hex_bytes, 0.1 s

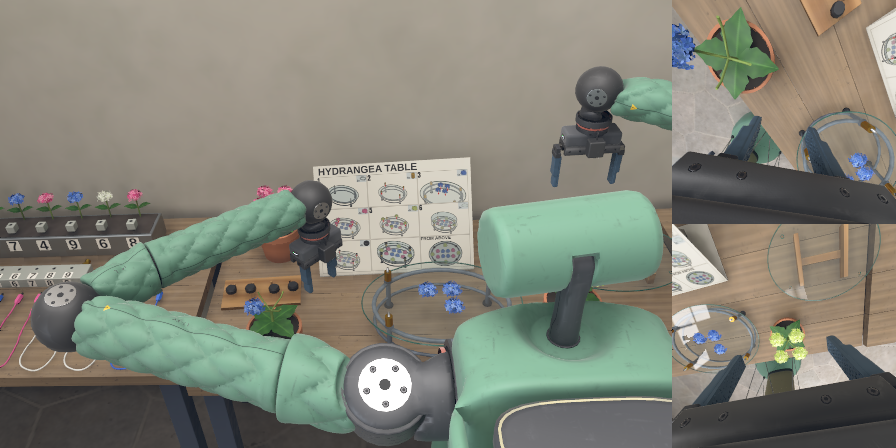R 478 786 1183, 0 100 0, 100 0 -1, 110. L -103 948 1088, 1 100 0, 73 -1 69, 60. Camera 1168, -4 59 81, 100 7 0

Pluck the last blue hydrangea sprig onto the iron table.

8017FC80080080080000087A6F27CF800800800754
